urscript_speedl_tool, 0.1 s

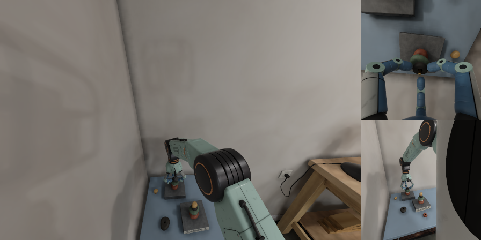R -38 639 492, 0 100 0, -94 -1 33, 33, tips 0 -27 132, 20 11 132, -20 12 132. Base. Camera 1535, 0 44 90, 100 0 0

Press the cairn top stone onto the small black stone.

speedl(in_tool([0.070, 0.123, 0.015, -0.10, -0.02, 0.35]), a=5)
rq_move(193)
set_thumb([0.000, 0.000, 0.000])
set_index([0.009, 0.004, 0.000])
set_middle([0.000, 0.000, 0.000])
set_base([0.000, 0.000, 0.00])
